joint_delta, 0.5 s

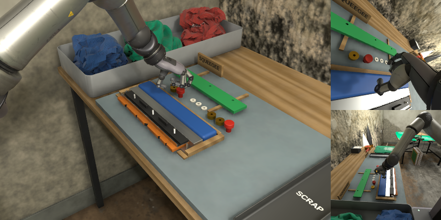R joints 127 2 28 93 -87 -48 116, 565 -60 75, 0 0 -100, 82 -57 0, 30, tips 13 10 91, 13 69 91, 6 36 62, -8 33 55. Torso joints 747. Base. Camera 85 -756 582, 44 69 -57, 83 -55 -3

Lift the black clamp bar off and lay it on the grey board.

R494408544467759261795499t500501500i499501501m500500500r500500500 B500500500
